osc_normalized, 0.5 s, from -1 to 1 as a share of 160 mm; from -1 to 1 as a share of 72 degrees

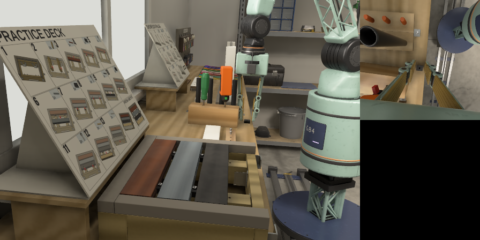R 494 7 34, 0 0 -100, -83 56 0, 33. Base. Camera 1232 1142 388, -35 -89 -28, -93 36 3

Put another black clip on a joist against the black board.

[0.002, -0.001, -0.045, 0.000, 0.000, 0.000, 0.62, 0.000, 0.000, 0.000]
